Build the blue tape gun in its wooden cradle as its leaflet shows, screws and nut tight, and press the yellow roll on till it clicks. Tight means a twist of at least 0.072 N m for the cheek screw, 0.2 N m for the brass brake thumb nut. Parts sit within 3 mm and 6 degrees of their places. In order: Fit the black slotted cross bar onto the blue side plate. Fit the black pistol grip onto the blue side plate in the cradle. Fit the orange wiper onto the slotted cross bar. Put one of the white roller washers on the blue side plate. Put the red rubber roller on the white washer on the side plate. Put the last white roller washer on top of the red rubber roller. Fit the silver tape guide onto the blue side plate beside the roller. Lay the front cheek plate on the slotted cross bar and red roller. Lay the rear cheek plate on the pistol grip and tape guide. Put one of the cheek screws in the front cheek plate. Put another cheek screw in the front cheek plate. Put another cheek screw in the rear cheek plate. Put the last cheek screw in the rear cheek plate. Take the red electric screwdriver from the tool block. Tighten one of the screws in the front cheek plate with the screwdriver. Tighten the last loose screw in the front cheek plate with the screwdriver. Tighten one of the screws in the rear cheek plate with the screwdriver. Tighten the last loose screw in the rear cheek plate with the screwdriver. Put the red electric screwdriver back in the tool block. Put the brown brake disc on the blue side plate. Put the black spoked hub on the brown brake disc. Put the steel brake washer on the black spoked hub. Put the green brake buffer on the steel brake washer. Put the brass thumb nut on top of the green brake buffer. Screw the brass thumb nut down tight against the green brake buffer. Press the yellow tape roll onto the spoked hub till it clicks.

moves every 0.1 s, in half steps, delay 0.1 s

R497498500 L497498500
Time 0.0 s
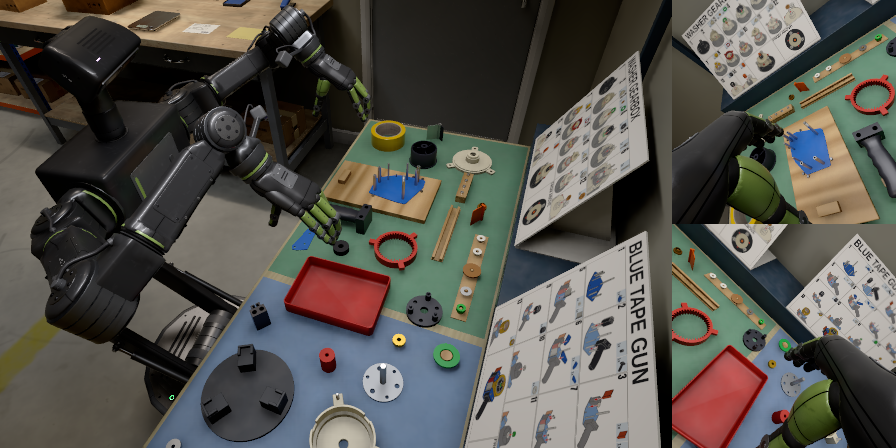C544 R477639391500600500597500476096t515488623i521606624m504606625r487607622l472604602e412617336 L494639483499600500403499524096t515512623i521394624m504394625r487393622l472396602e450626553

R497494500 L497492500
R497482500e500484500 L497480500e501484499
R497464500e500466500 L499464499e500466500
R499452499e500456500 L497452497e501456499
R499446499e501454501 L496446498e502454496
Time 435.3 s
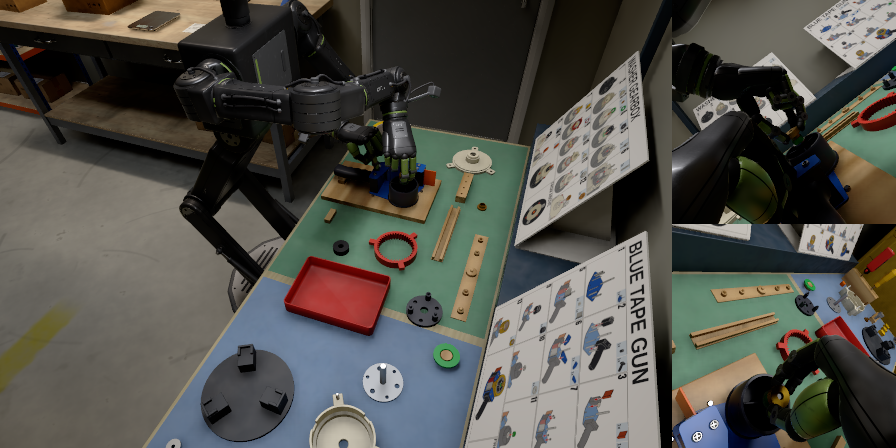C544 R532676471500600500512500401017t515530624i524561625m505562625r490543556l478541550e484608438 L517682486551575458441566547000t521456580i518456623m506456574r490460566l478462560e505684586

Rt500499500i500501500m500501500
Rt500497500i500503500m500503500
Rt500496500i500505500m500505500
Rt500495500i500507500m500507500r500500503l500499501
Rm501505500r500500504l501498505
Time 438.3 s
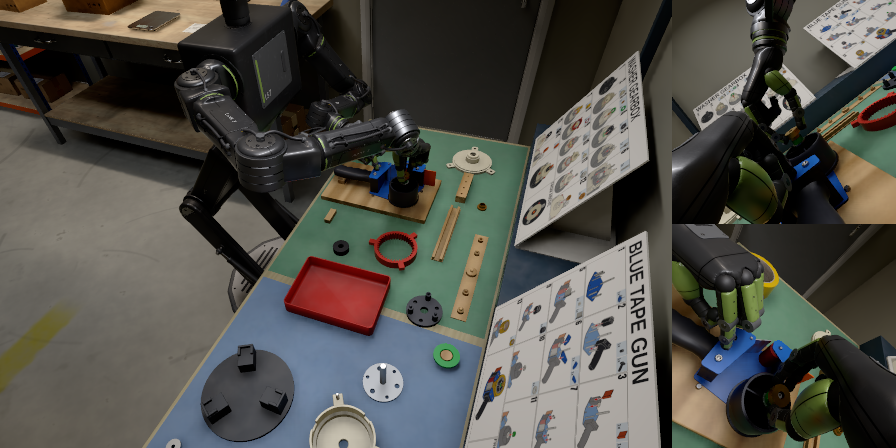C544 R532676470500600500539500592021t515529624i524565625m506565625r490540566l478539560e460619412 L517682486551575459441566547000t521456580i518456623m506456574r490460566l478462560e505684586

Rt501505498i500498499m500497499
Rt502515495i499494498m500493497r500500497l501500498
R499500501500504500500t502517495i499493497m500492497
R499500501500520500500r500500497l501501497
R499498501500534500500i499492498r500500497
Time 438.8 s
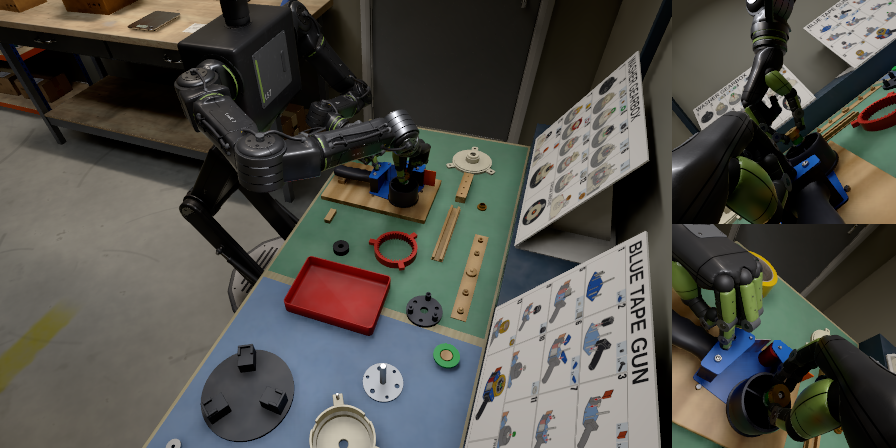C544 R532676470500600500542500591018t515531624i524563625m507564625r490540563l479539558e460619411 L517682486551575459441566547000t521456580i518456623m506456574r490460566l478462560e505684586

R500498500499540499500m499492497l501500498
R500498500499542499500i498493498r500500497l500500498
R500498500500540500500 Li502512494
R500498500500536500500r500501497l500500498e494470500
R500498500500532500500
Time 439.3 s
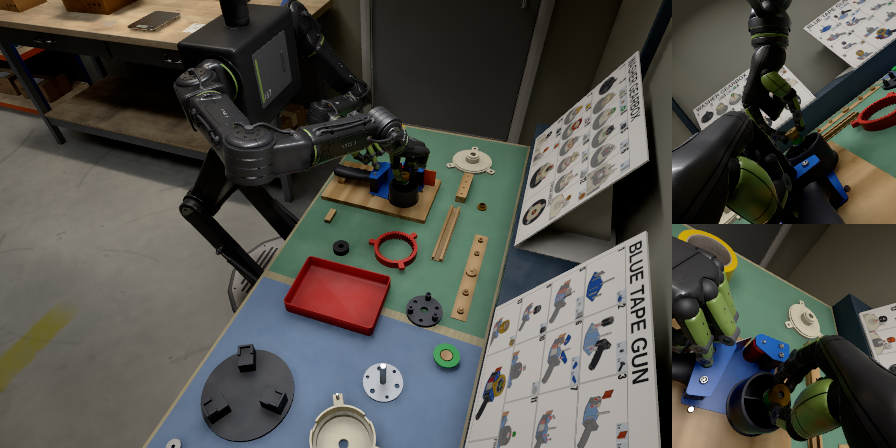C544 R532676470500600500574500567018t515531624i524563625m506564625r490541559l479540554e456612409 L517682486551575459441566546000t521456580i518456623m506456574r490460566l478462560e505684586

R500498500500526500500r500501498l500501498
R500498500500516500500t502517494i499491497m500492497r500501498l500501498
Rt503520493i498490496m500491496
Rt502517494i498491497m500492497r499501499l500501499
Rt503520493i498490497m500491496r499501499
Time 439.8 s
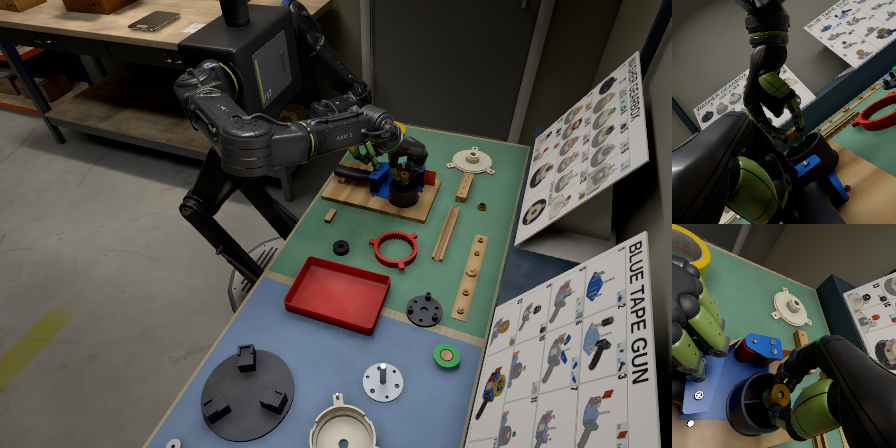C544 R532676470500600500582500557017t515531624i524563625m506564625r490542556l478541552e455610410 L517682487551575459441566546000t521456580i519456623m506456574r490460566l478462560e505684586

Rt503522492i498489497m500490496
R500498500500504500500 Li502512494
R500498500500514500500
R500498500499522499500
R501498499499524499500
R501498499500522500500
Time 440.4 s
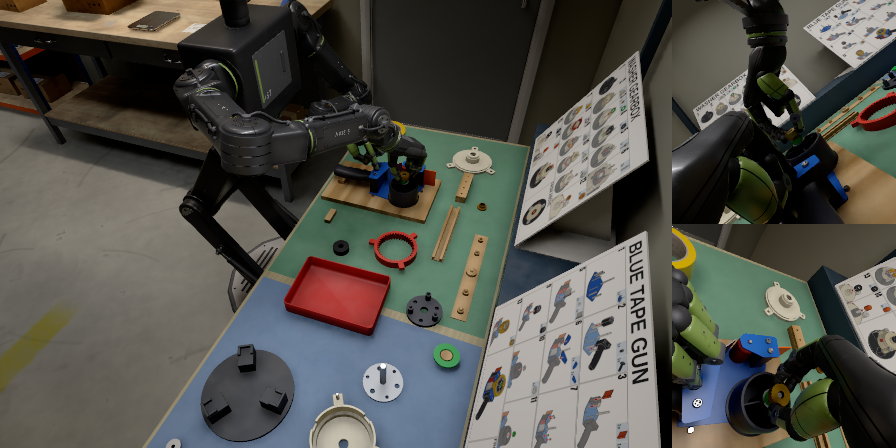C544 R532676470500600500588500548017t515532624i524563625m507564625r490543556l478542551e455609410 L517682486551575459441566547000t521456580i518456623m506456574r490460566l478462560e505684586

R501498499500522500500
R501498499500520500500
R501498499500518500500
R501498499500516500500e508494506
R501496499499516499500
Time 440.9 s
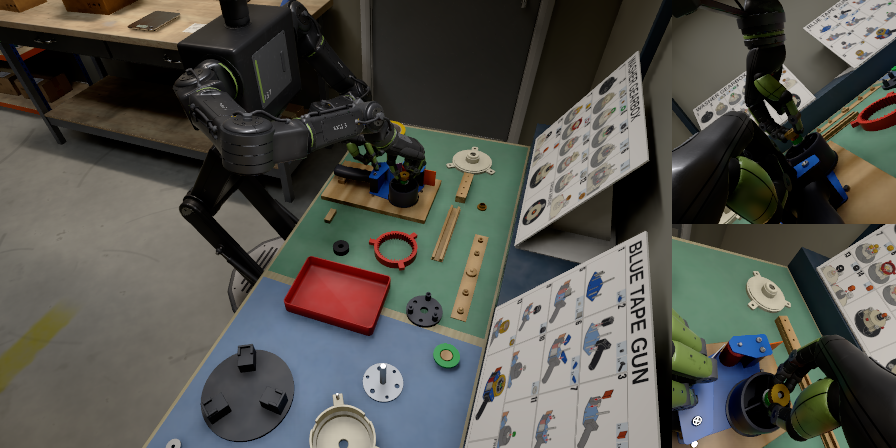C544 R532676470500600501595500531017t515531624i524563625m507563625r490543556l478542551e456608410 L517682486551575459441566547000t521456580i518456623m506456574r490460566l478462560e505684586

R501496499499516499500
R501498499500514500500
R501496499499510501500
R501496499499510501500
R501498499499510499500
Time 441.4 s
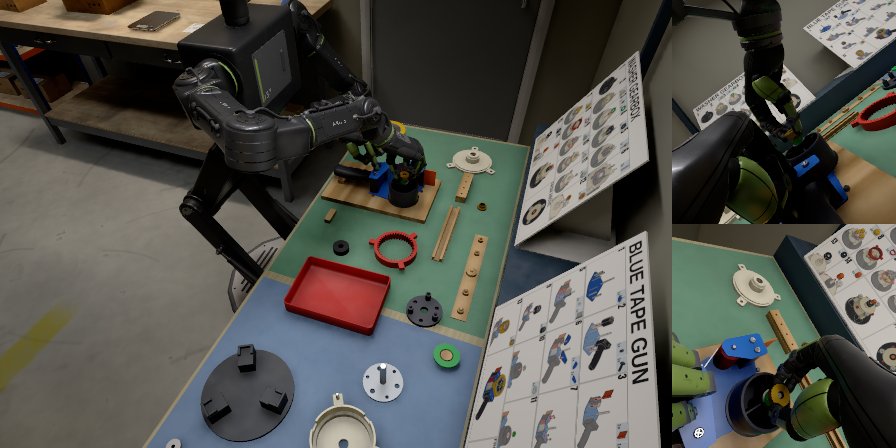C544 R532676470500600500598500520017t515531624i524563625m507563625r490543556l478542551e457608411 L517682486551575459441566547000t521456580i518456623m506456574r490460566l478462560e504684586

R501498499499508499500
R501496499500506500500
R501496499500506500500
hold
R501498499500504500500
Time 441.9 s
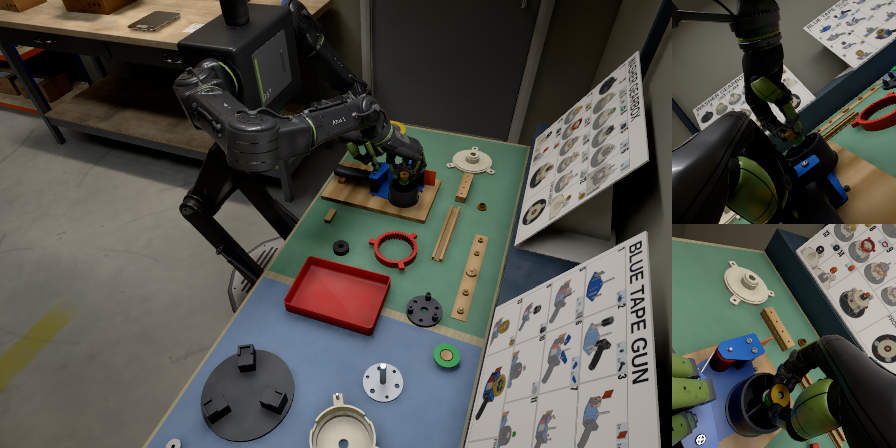C544 R532676471500600500599500514017t514531624i524563625m507563625r490543556l478542551e458608411 L517682486551575459441566547000t521456580i518456623m506456574r490460566l478462560e504684586

hold
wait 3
Rt505522492i498489496
hold
hold
hold
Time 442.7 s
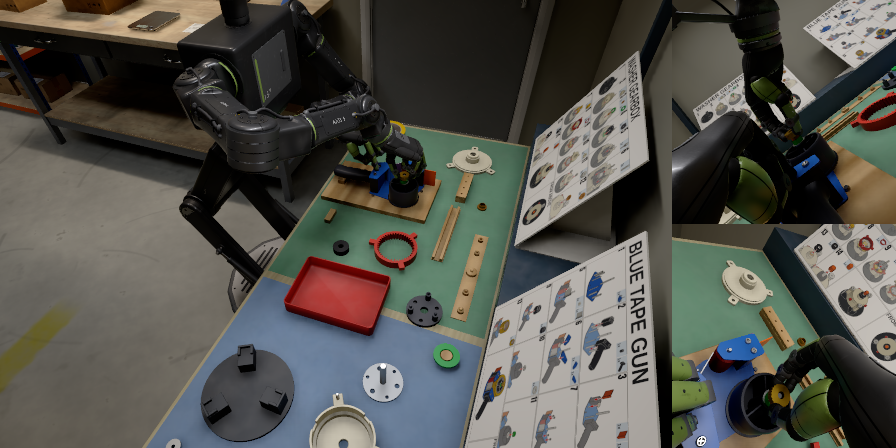C544 R532676471500600501599500512017t514531624i524562625m507563625r490543556l478542551e458608411 L517682486551575459441566547000t521456580i518456623m506456574r490460566l478462560e504684586

R501496499499502501500
R501496499499512501500
R501496499499520499500
R501496499499522499500
R501496499500524500500
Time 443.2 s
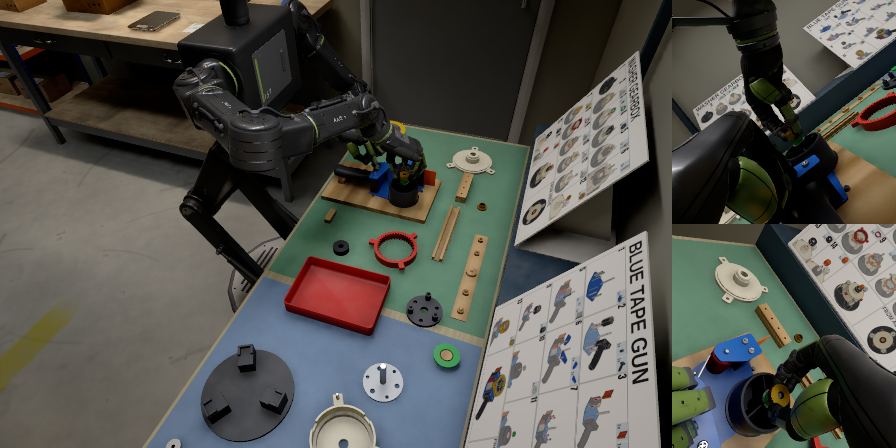C544 R532676471500600500600500505017t515531624i524563625m507563625r490543556l478542551e459608412 L517682486551575459441566547000t521456580i518456623m506456574r490460566l478462560e504684586

R501496499500524500500e514496509
R501496499499524499500
R501496499499524499500
R500496497500524500500
R500496497499524501500
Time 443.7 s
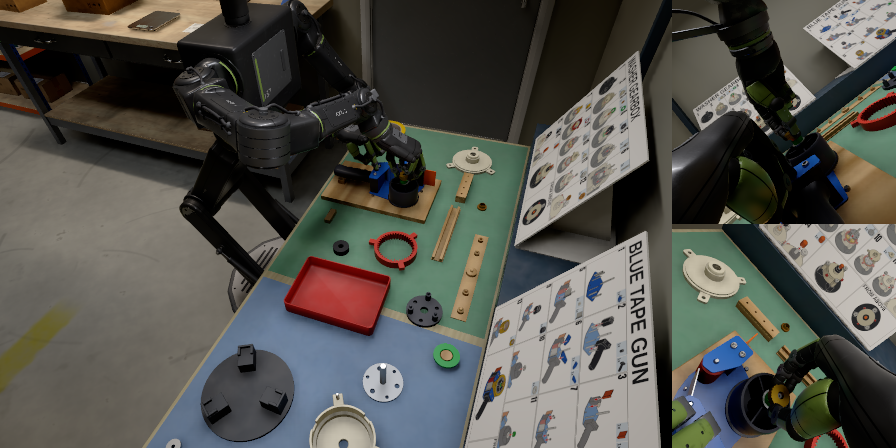C544 R532676471500600500599500483017t514531624i524562625m507563625r490543556l478542551e463609414 L517682486551575458441566547000t521456580i518456623m506456574r490460566l478462560e504684586

R501496499499524501500
R500496497499524499500e516494515
R500496497499524499500
Rt507523492m499490496
hold
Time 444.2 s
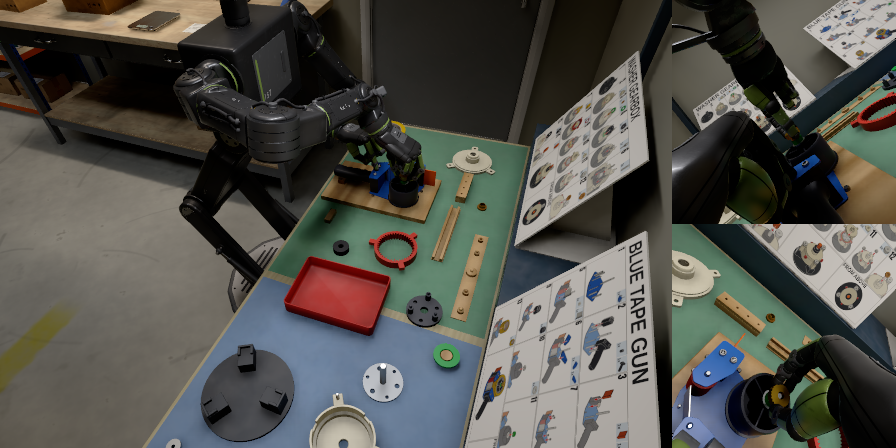C544 R532676471500600500592500462017t513531624i524562625m507563625r490543556l478542551e467608418 L517682486551575458441566547000t521456580i518456623m506456574r490460566l478462560e505684586

R500496497500502500500
hold
hold
R500496497499512501500
R500496497499520501500
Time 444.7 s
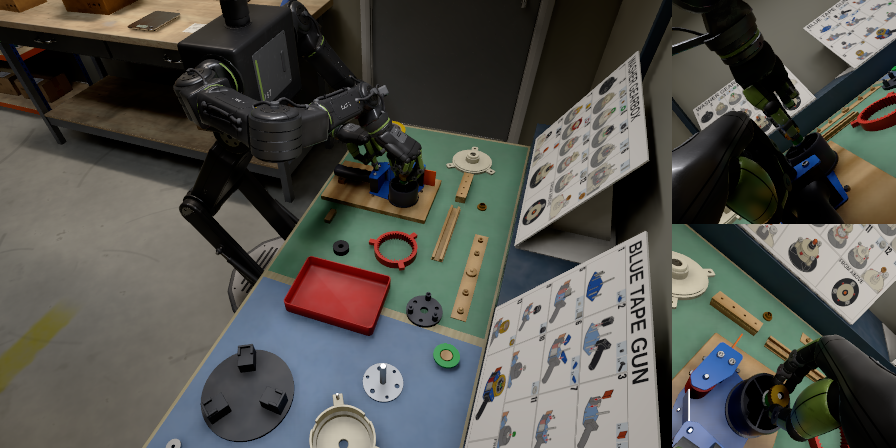C544 R532676471500600500592500460017t514531624i524562625m506563625r490543556l478542551e467608418 L517682486551575458441566547000t521456580i518456623m506456574r490460566l478462560e505684586

R500496497500524500500
R500496497500524500500 Li502511495
R500496497500524500500
R500496497499526499500 Li502509495
R500496497497526500500
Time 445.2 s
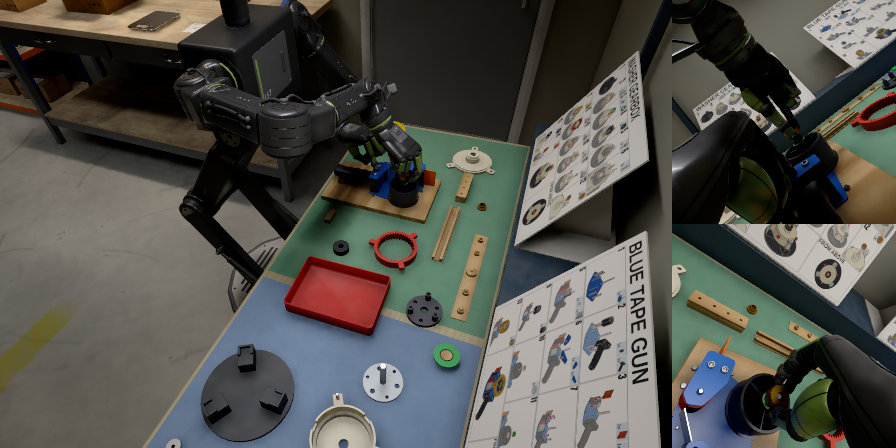C544 R532676471500600501581500442017t514531624i524562625m506563625r490543556l478542551e471609421 L517682486551575459441566547000t521456580i518456623m506456574r490460566l478462560e505684586

R500496497499524501500t508524491e519492521 Li501508496
R500496497500524500500
R500496497500526500500
R500496500500524500500t509524491m500493497
R503496500500522500500 Li502510495
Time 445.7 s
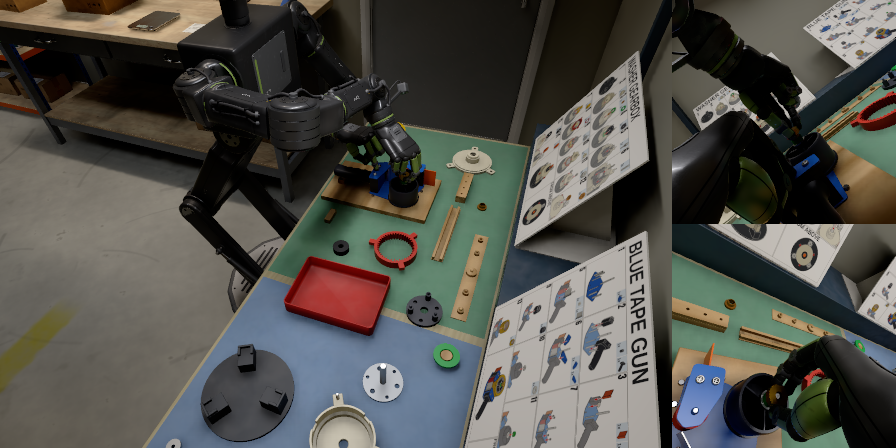C544 R532676470500600500565500424017t513530624i524562625m506561624r490543556l478542551e476609426 L516682486551575459441566547000t521456580i518455623m506456574r490460566l478462560e505684586

R503498500500514500500
hold
Rt512524491i498489496m499494498
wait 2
R503496500500512500500
R503496500500522500500
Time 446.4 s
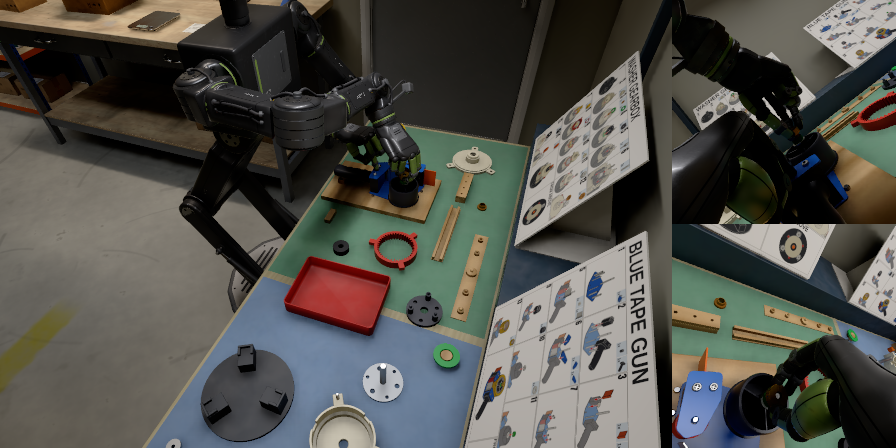C544 R532676470500600500560500420017t513530624i524562625m505561624r490543556l478542551e477609427 L517682487551575459441566547000t521456580i518455623m506456574r490460566l478462560e505684586

R501498499499524501500
R501498499500524500500
R501498499500524500500t505524491
R500498497500524500500e512498516
R497498497500524503500t498521492m500491496e512486519
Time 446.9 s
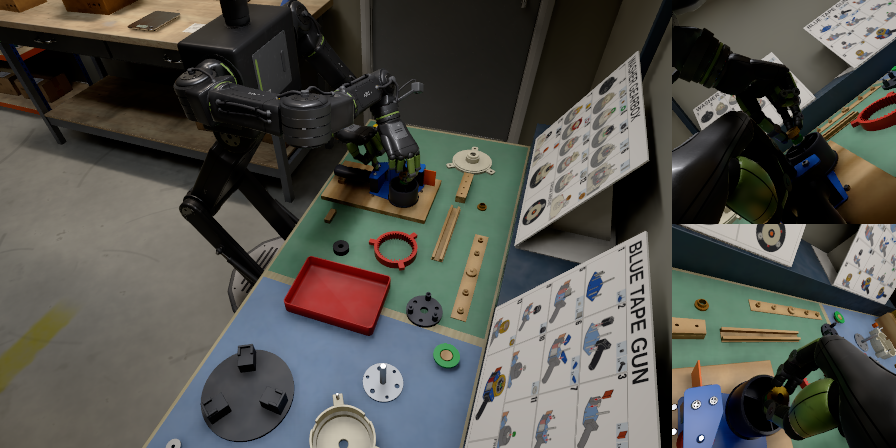C544 R532676471501600500541500409015t522532624i523561624m505562625r490543556l478542551e481611432 L517682486551575458441566547000t521456580i518456623m506456574r490460566l478462560e505684586

R496498498500524503500e511478522
R493498498500524500500t494518494
R493498498500524500500t493517494i499493498m501490496
R493498498500524503500
R493500498500522503500t492517493i499494498m500489495
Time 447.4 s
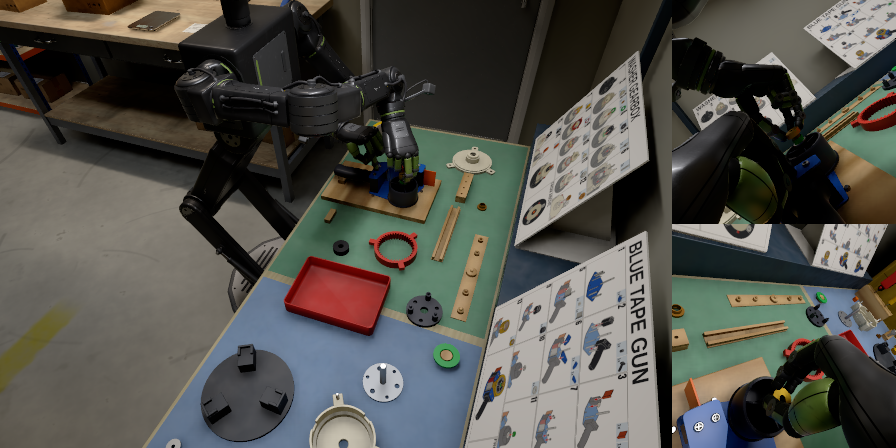C544 R533676471501600500522500402011t523535623i523558624m505563625r490543556l478542551e483608436 L517682487551575458441566546000t521456580i518456623m506456574r490460566l478462560e505685586

R493500498500514503500
hold
Rt494518493i499497499
hold
Rt494518493i500499500m500487494
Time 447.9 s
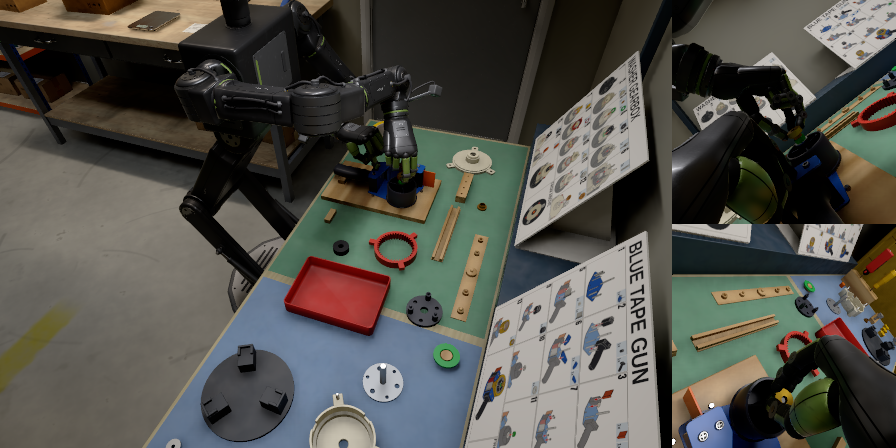C544 R533676470500600500512500401011t519535623i522556623m506564625r490543556l478542551e484609438 L517682487551575458441566547000t521456580i518457622m506456574r490460566l478462560e505685586

hold
hold
hold
Rt493517493
hold
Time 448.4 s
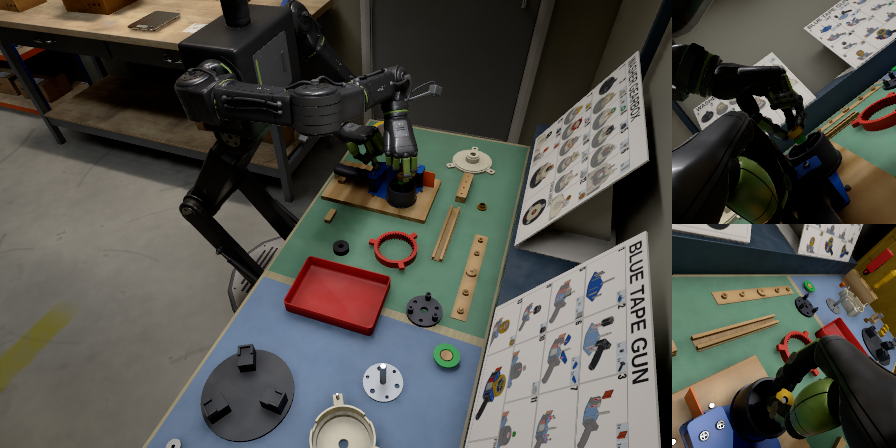C544 R533676471500600500512500401011t518535623i523556623m506564625r490543556l478542551e484609438 L517682487551575458441566546000t521456580i518457622m506456574r490460566l478462560e505685586

hold
hold
Rt495512496i500500499m500490496
Rt499504499i500501500m500497499
Rt500499500m500501500
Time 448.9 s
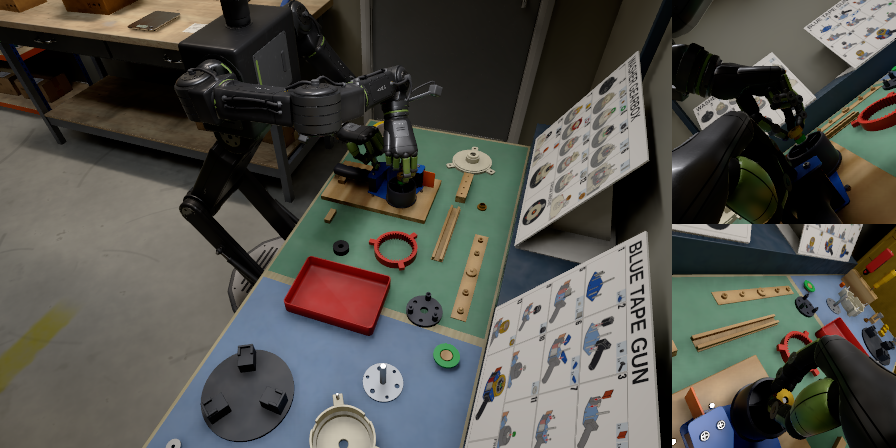C544 R533676471500600500512500401011t518535623i523556623m506565625r490543556l478542551e484609438 L517682487551575458441566546000t521456580i518457622m506456574r490460566l478462560e505685586

Rt500497500i500504501m500503500
Rt499495500i500506501m500505500
Rt497491500i501511501m500506500r500497503l500500503
Rt496491500i501509501m500503500r500498506l500499504
Rt497495501l501498506
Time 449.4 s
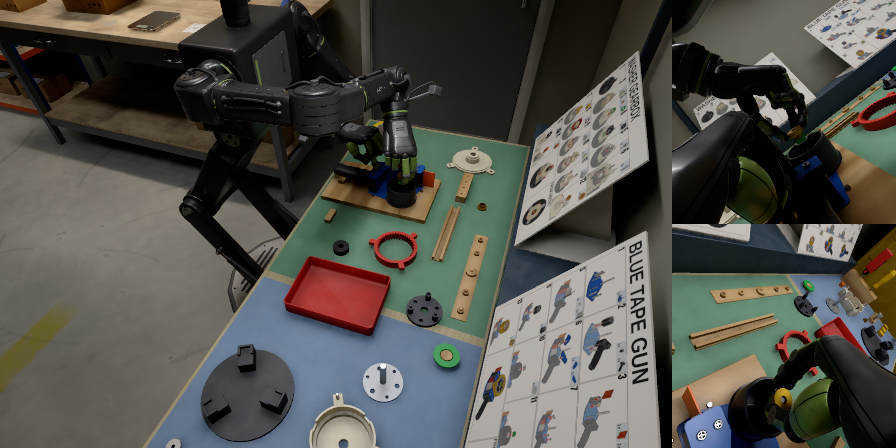C544 R532676470500600500512500401024t518528624i523563624m507570625r490542557l478542552e484610438 L517682487551575458441566547000t521456580i518457622m506456574r490460566l478462560e505685586

R497498500500494500500t499499501i500503501m500499500
R497498500500470500500r500500502l500500502
R499498499501442499500r500500502l500500502
R499500499501418499500e460478450
R499500499500404500500r500500502
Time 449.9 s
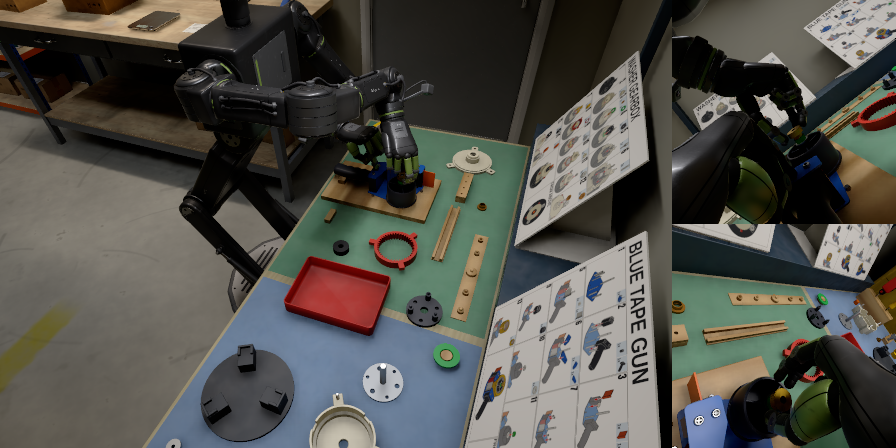C544 R532676470500600500534500406032t515523625i524570625m507570625r490540563l478540558e481608434 L517682487551575458441566547000t521456580i518457622m506456574r490460566l478462560e505685586

R500498500500398503500r500500502
R497500500501398501500e432490435
R497500500500398500500l501499501
R499498499500400500500
R499498499503408500500e444496461
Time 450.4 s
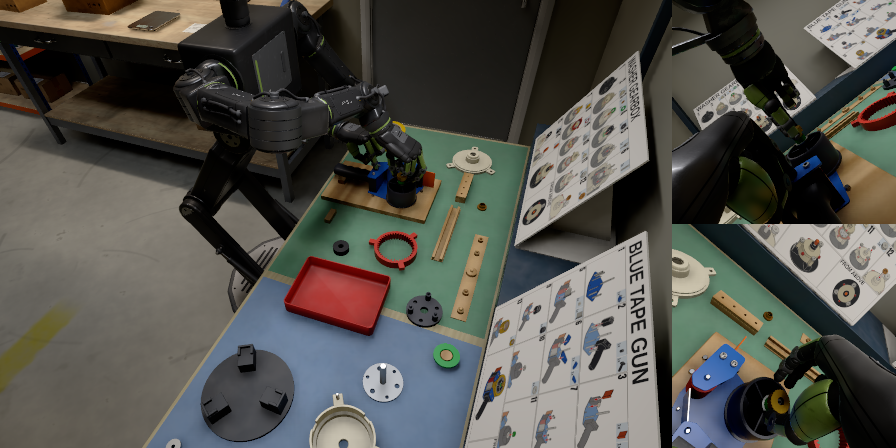C544 R532676470499600499596500471032t515523625i524570625m507570625r490540565l478539559e466605417 L517682487551575459441566547000t521456580i518457622m506456574r490460566l478462560e505685586

R499500499503418500500e463482479
R501500499501426501500
R501498499501436501500
R501498499503440500500
R501498499501442499500e496536490
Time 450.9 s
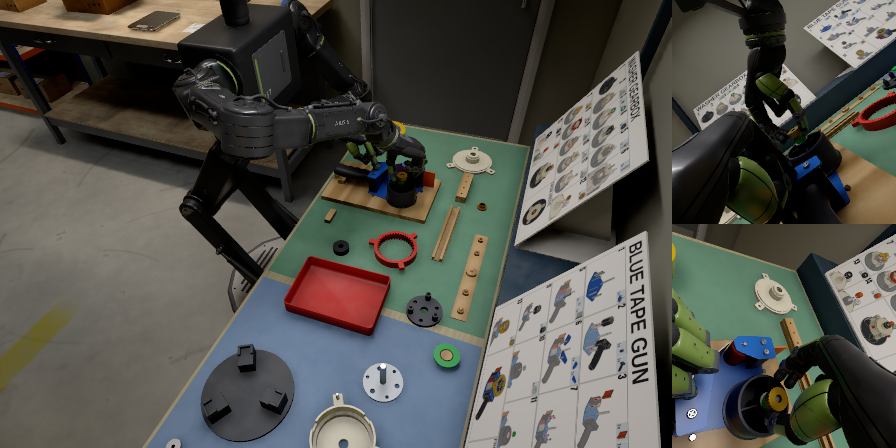C544 R532676470499600499590501544032t515523625i524570625m507570625r490540566l479539560e457602412 L517682487551575459441566547000t521456580i518457622m506456574r490460566l478462560e505684586

R500500500500442500500
R499500501500444500500
R499498501501464499500
R499498501500486500500
hold
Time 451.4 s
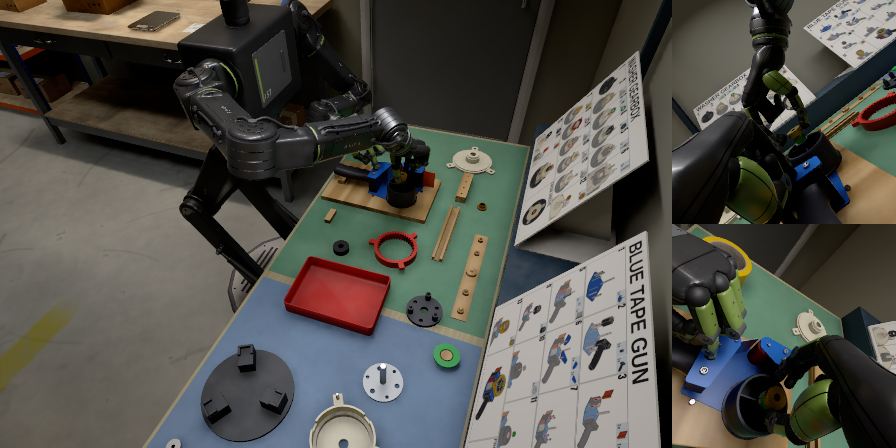C544 R532675470500600500559500581032t515523625i524570625m507570625r490540566l479539560e457612410 L517682487551575459441566547000t521456580i518457622m506456574r490460566l478462560e505684586

hold
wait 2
R500500500
R499502499
R499502499
hold
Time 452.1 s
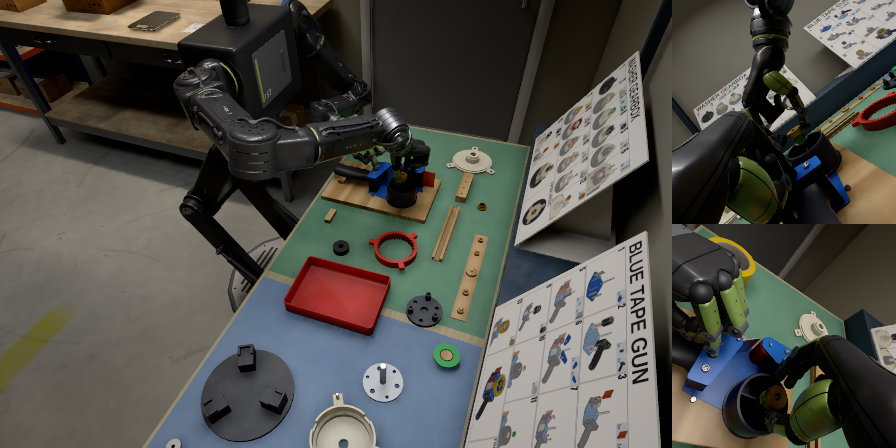C544 R532676470500600500558500581032t515523625i524570625m507570625r490540566l479539560e458612410 L517682487551575459441566547000t521456580i518457622m506456574r490460566l478462560e505684586

hold
hold
hold
hold
hold
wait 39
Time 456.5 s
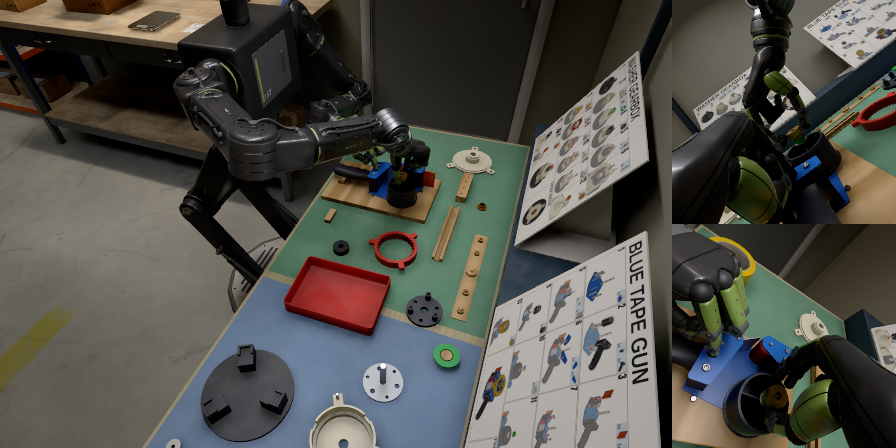C544 R532676470500600500558500581032t515523625i524570625m507570625r490540566l479539560e458612411 L517682487551575459441566547000t521456580i518457622m506456574r490460566l478462560e505684586

hold
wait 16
R496498501
Rt500506500i500495500m500495500
R496498501
Rt500506500i500495500m500495500 Li502508496
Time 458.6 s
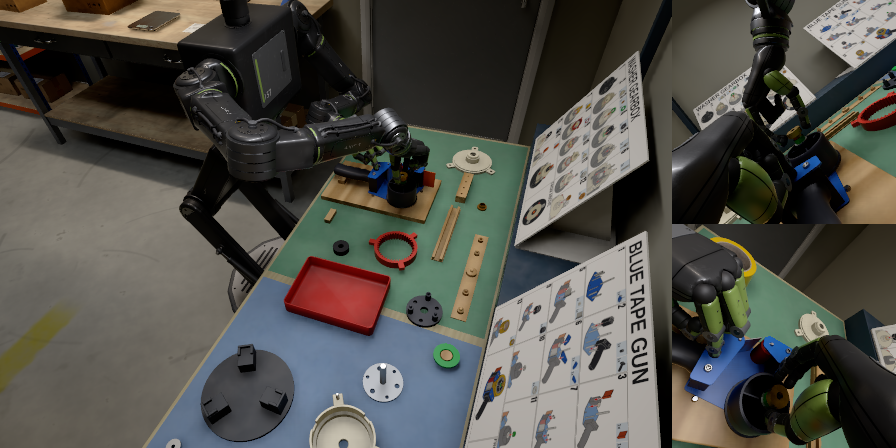C544 R531676470500600500558500581030t515525625i524569625m507569625r490540566l479539560e457612410 L517682487551575459441566547000t521456580i518457622m506456574r490460566l478462560e505684586

Rt500501500i500495500m500495500
Ri500495500m500495500
Rt500502500i500499500m500499500
Rt501512497i499496498m500496498r500500499l500500499
Rt502521493i499492497m499493496r500500497l501500497
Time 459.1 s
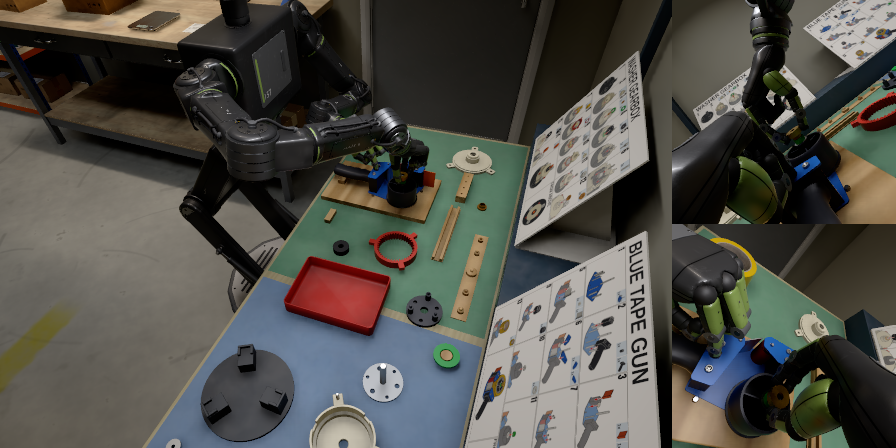C544 R531676470500600500558500581021t515527625i524563626m507563626r490540566l479539560e457612410 L517682486551575459441566547000t521456580i518457622m506456574r490460566l478462560e504684586

R500500500500502500500t503527490i498488496m499489495
R500498500500510500500t503525491r500500497l501501497
R500498503500518500500i498488496m500489495r500500497l501500497
R501498501500522500500l500500498
R501498501501524499500t505524491r500501497l500500498
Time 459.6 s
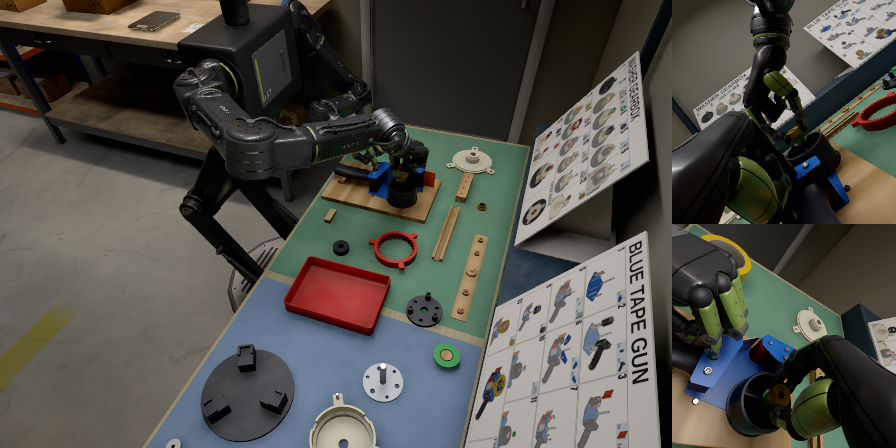C544 R531676470500600500564500577017t513531624i524562625m506563625r490540562l479539556e457611410 L517682486551575459441566547000t521456580i518457622m506456574r490460566l478462560e505684586

R500498500499524499500e497476503
R500498500499522499500t507525491r500501497l500501498
R500498503500518500500t507521493i497489496m499491496l500501498
R500498503500516500500t507518494i498491497m499492497r500501498l500501498
R500498503500514500500t508521493i498490497m499491497
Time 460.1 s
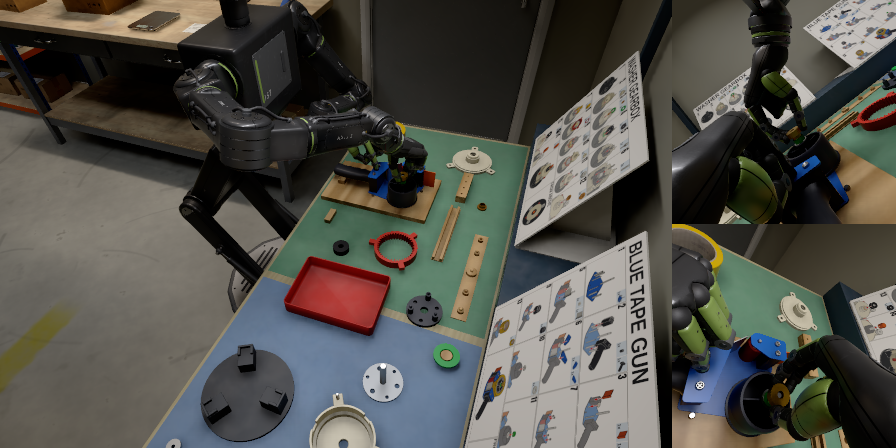C544 R531676470500600500578500562017t512531624i524562625m506562625r490541558l478540553e456606410 L517682486551575459441566547000t521456580i518457623m506456574r490460566l478462560e505684586

R500496503500514500500t509523492i498488496m500490496r500501499l500501499e500482503
R500498503500514500500t509525491i497488496r500501499
R501498501500514500500
R500498500500514500500
R500498500499512499500
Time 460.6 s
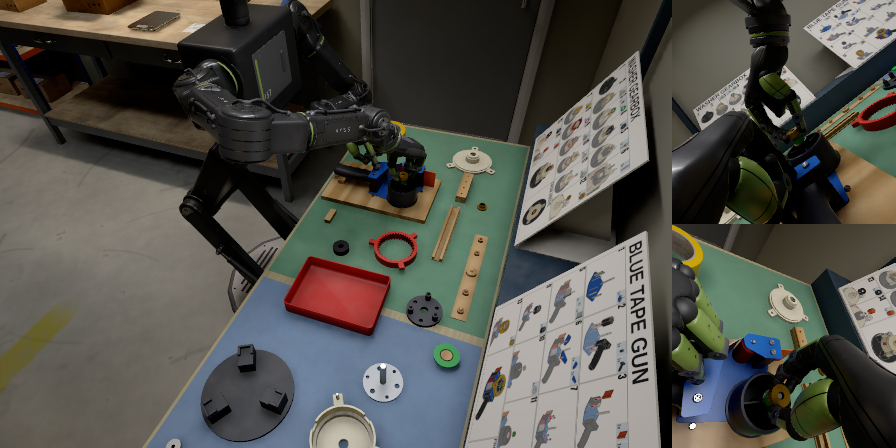C544 R531676470500600500586500552017t514530624i524562625m506562625r490542556l478541551e456603411 L517682486551575459441566547000t521456580i518456623m506456574r490460566l478462560e505684586

R500498500499510499500
R500498500500510500500
R500498500500510500500
R500498500500510500500
R500498500500508500500
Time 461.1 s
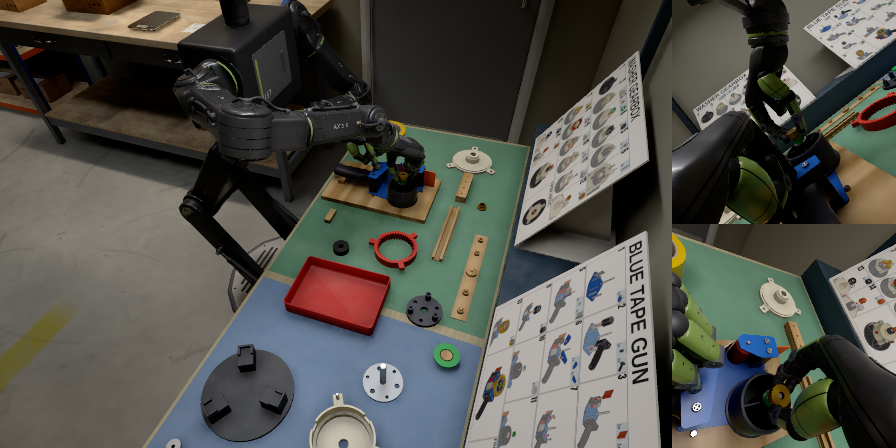C544 R531676470500600500590500543017t514531624i524562625m507563625r490543556l478541551e456602411 L517682486551575459441566547000t521456580i518456623m506456574r490460566l478462560e505684586

R500498500500506500500
R500498500500506500500
R501498499499506501500
R501498499499506501500t509525491m499488495
R501498499500506500500
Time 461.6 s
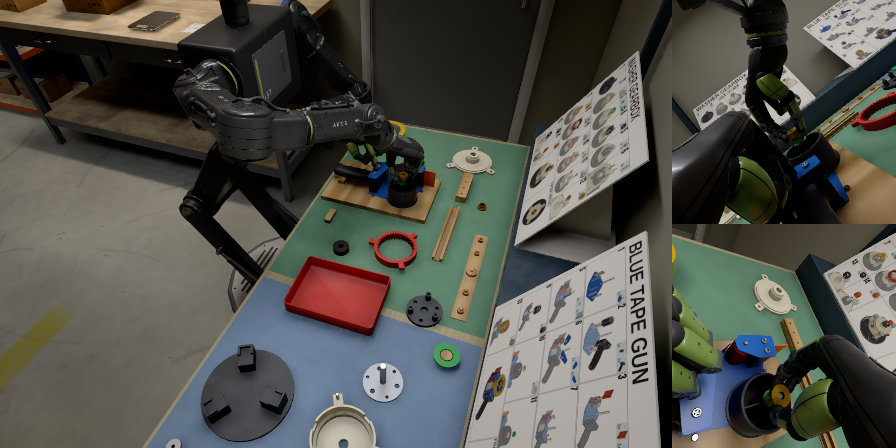C544 R531676470500600500592500538017t513531624i524562625m507563625r490543556l478541551e456602411 L517682486551575459441566547000t521456580i518456623m506456574r490460566l478462560e505684586

hold
R500498500500504500500
hold
Rt510525491
R500498500500502500500
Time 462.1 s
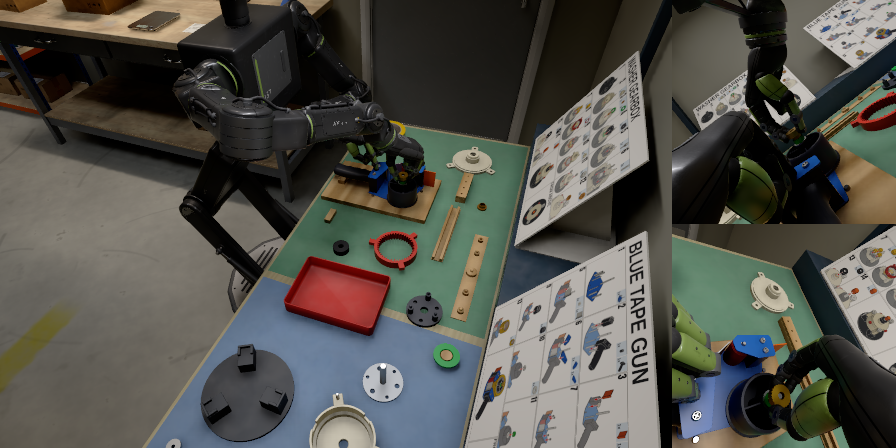C544 R531676470500600500593500536017t513531624i524562625m506563625r490543556l478541551e456603412 L517682486551575459441566547000t521456580i518456623m506456574r490460566l478462560e505684586

hold
hold
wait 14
Rt510525491
hold
hold
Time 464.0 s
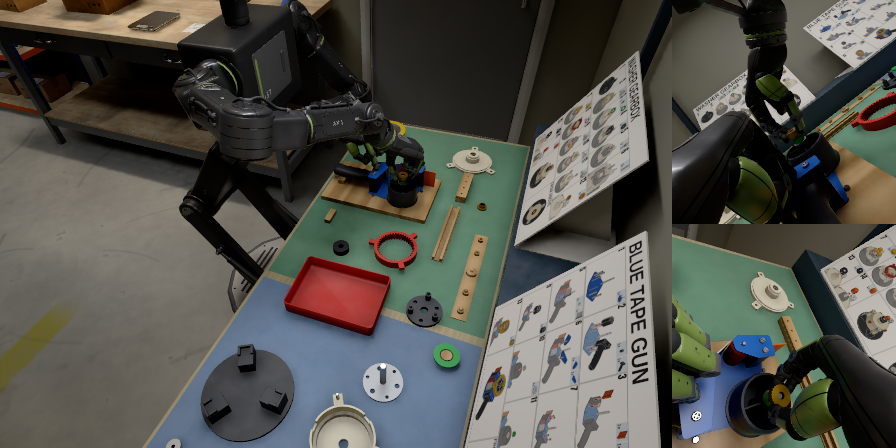C544 R531676470500600500594500535017t515530624i524562625m506563625r490543556l478541551e456603412 L517682486551575459441566547000t521456580i518456623m506456574r490460566l478462560e505684586

hold
hold
hold
hold
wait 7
R500498500500510500500e504492504
